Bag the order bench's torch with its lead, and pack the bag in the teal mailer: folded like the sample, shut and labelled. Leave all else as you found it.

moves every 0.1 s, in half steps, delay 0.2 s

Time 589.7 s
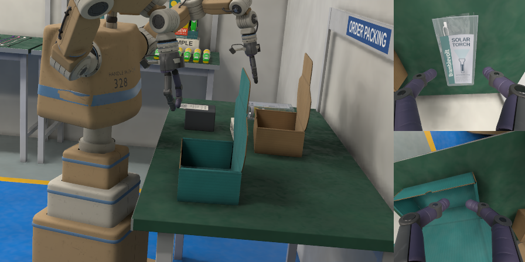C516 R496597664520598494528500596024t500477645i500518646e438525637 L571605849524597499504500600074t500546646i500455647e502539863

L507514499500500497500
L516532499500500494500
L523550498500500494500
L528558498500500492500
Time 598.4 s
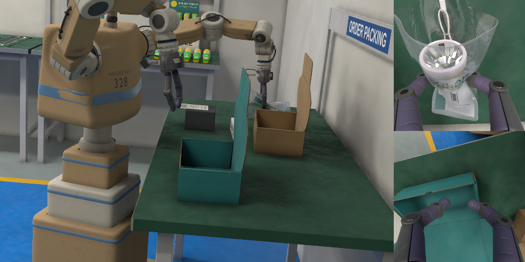C516 R496597664520598494528500596028t500477646i500521646e438525637 L582632848508600500503500600031t500509645i500461646e521556846

L494498500
hold
hold
hold
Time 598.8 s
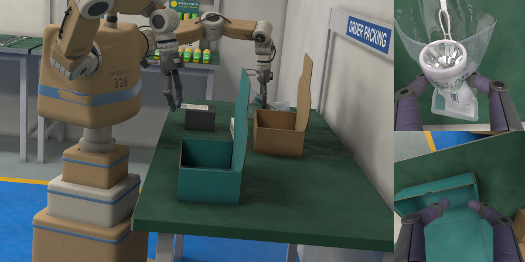C516 R496597664520598494528500596028t500477646i500521646e438525637 L581632848508600500503500600031t500509645i500461646e521556846

hold
L492476500
L486456499500500497500
L480438499500500494500
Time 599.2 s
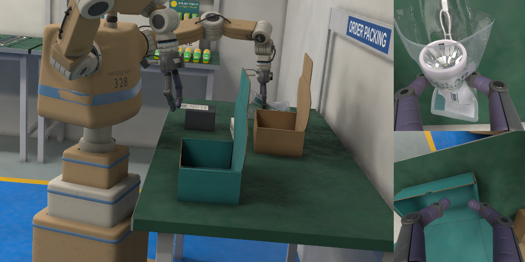C516 R496597664520598494528500596028t500477646i500521646e438525637 L581632848508600500503500600031t500509645i500461646e521556846

L477426499
L475420499499500496500
L475422496499502496500
L471420489499504496500
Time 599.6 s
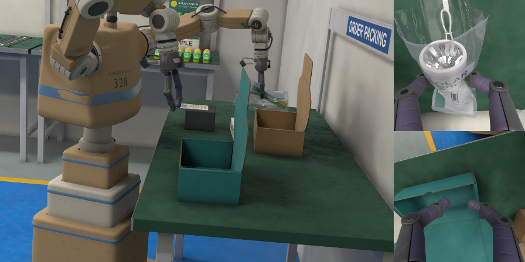C516 R496597664520598494528500596028t500477646i500521646e438525637 L578618849512599500503500600031t500509645i500461646e517549850

L467426476500508494500
L457438456500516497500
L447456437499524499500
L444470421499528499500
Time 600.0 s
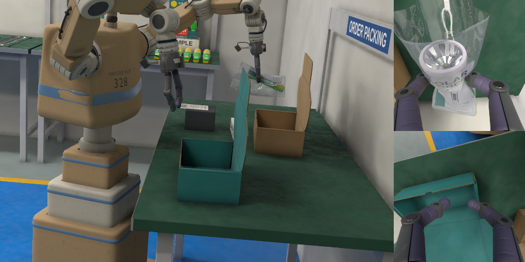C516 R496597664520598494528500596028t500477646i500521646e438525637 L572602845516599499508500600031t500509645i500461646e509538853

L444480416499530499500
L444484416497532500500
L444486416497532500500e489488497
L445488417497532500500e492486491
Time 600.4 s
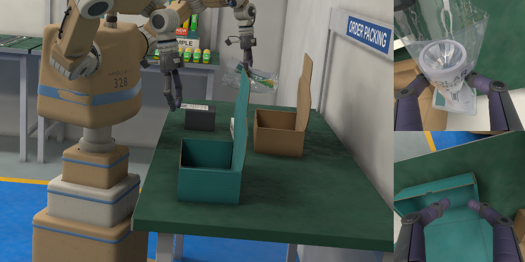C516 R496597664520598494528500596028t500477646i500521646e438525637 L561597828517598495529500596031t500509645i500461646e503532856

L446486414496532498500e498486486
L447484413496532498500e501486480
L447486416497532500500e502486476
L444486413496534501500e504484472
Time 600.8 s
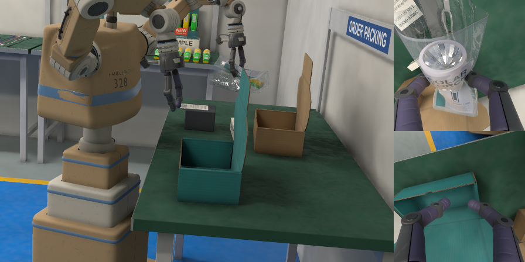C516 R496597664520598494528500596028t500477646i500521646e438525637 L549594810516598490550500587031t500509645i500461646e500529855

L444484413496532501500
R497498500 L444484413497532500500
L447486416497532500500
L445486417497532500500
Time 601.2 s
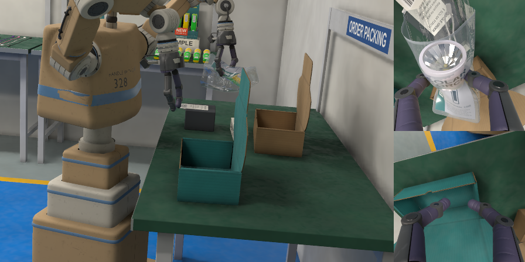C516 R496597664520598494528500596028t500477646i500521646e438525637 L538592791514598486569501572031t500509645i500461646e500525850

L446486414496532498500
L444486416496532498500e502482449
L445486417497532500500e500482443
L445484417497532500500e500486441
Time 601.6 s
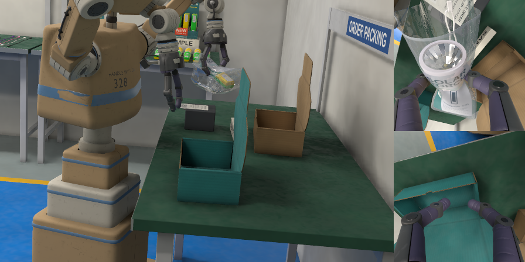C516 R496597664520598494528500596028t500477646i500521646e438525637 L527589773511598482584500554031t500509645i500461646e501522840

L447486416497532500500e500488438
L447486416496532498500e496488436
L447486418496532498500e493490436
L455488433497526500500e492494444
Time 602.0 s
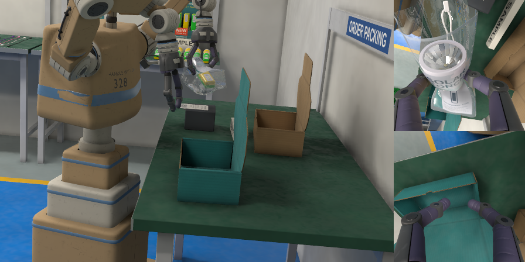C516 R496597664520598494528500596028t500477646i500521646e438525637 L515587754507597479595500532031t500509645i500461646e500518827

L465488450497520500500
L480492472497512500500
hold
hold
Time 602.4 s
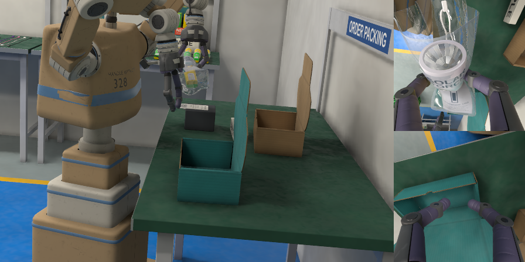C516 R496597663520598494528500596028t500477646i500521646e438525637 L507585741504597477599500515031t500509645i500461646e498516815

hold
hold
hold
L500498506
hold
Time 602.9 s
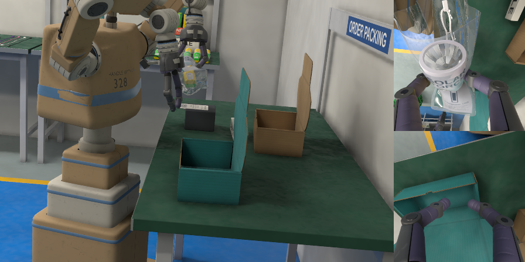C516 R496597664520598494528500596028t500477646i500521646e438525637 L506585740504597476599500514031t500509645i500461646e498516814

L501498504
hold
hold
hold
